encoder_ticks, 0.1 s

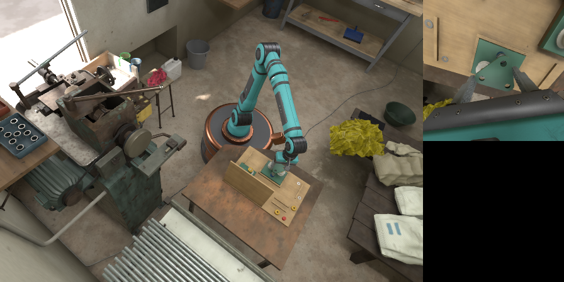R joints -48 -1 108 0 73 -164, 447 424 893, 0 0 -100, 53 -85 0, 80. Base. Camera 1303 383 2077, -52 -25 -82, -58 80 13
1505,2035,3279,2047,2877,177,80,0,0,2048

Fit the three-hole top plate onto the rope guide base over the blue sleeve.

1504,2039,3284,2043,2873,173,69,0,0,2048
